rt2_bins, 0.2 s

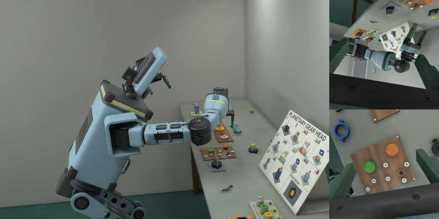R 606 -55 976, 16 44 -88, 94 -35 0, 100. L 325 152 1154, 29 -73 -62, 95 29 12, 110. Base. Camera -54 -1865 1645, 18 94 -29, 97 -22 -8

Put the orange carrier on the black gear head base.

0 134 131 98 128 128 135 115 128 128 128 128 128 128 0 128 128 128
